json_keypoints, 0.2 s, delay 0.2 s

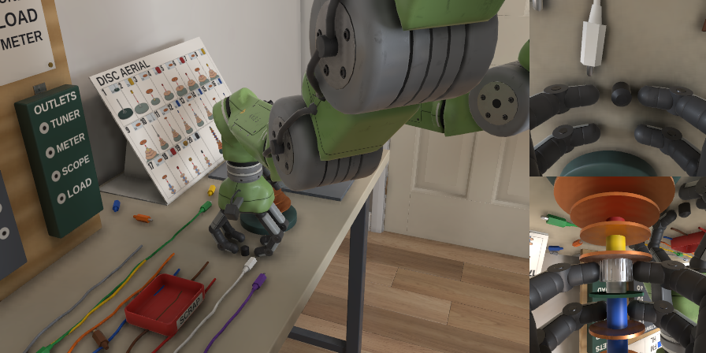R 597 -51 105, 31 80 -51, -93 36 0, 21, tips 18 -19 131, 18 18 131, -18 15 130, -18 -15 130. L 542 19 -3, 0 0 -100, 84 55 0, 29, tips 18 23 130, 18 -22 130, -18 -22 130, -18 23 130. Base. Camera -74 488 520, 69 -57 -44, -65 -76 -4
{"right": {"points": [559.8, -147.1, 166.4, 616.5, -58.7, 104.7, 578.1, -43.7, 104.6], "thumb": [18.4, -19.4, 130.8], "index": [18.4, 17.8, 130.6], "middle": [-18.4, 15.1, 130.5], "ring": [-18.4, -15.4, 129.9]}, "left": {"points": [542.1, 19.1, 117.3, 562.6, 32.3, -2.7, 521.8, 5.7, -2.7], "thumb": [18.5, 22.5, 130.4], "index": [18.4, -22.2, 130.3], "middle": [-18.4, -22.1, 130.3], "ring": [-18.4, 22.5, 130.3]}, "base": [0.0, 0.0, 0.000]}

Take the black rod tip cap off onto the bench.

{"right": {"points": [559.9, -146.8, 166.4, 614.7, -57.7, 104.7, 580.0, -44.2, 104.6], "thumb": [18.4, -17.9, 129.5], "index": [18.4, 15.5, 129.7], "middle": [-18.4, 15.4, 130.6], "ring": [-18.4, -15.0, 129.6]}, "left": {"points": [541.6, 19.7, 140.5, 562.2, 33.0, 20.5, 521.2, 6.2, 20.5], "thumb": [18.5, 22.5, 130.5], "index": [18.4, -22.8, 130.6], "middle": [-18.4, -22.2, 130.6], "ring": [-18.4, 22.8, 130.6]}, "base": [0.1, -0.1, 0.000]}
